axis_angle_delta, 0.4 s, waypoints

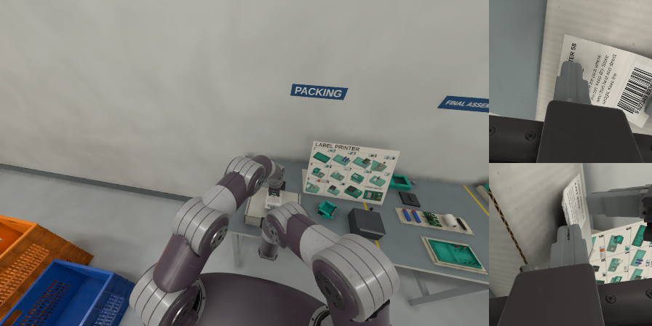R 480 -32 106, 94 -4 -35, 35 -2 94, 0. L 575 -36 113, 24 -11 -96, -97 2 -25, 0. Base. Camera 23 16 861, 69 13 -71, 19 -98 0

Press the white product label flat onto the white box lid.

right position: -0.1 0.0 0.0; rotation: 0.66 0.24 -0.71 0.4; gripper: 0.0
left position: 0.8 0.0 -0.6
base: 0.1 0.1 0.0
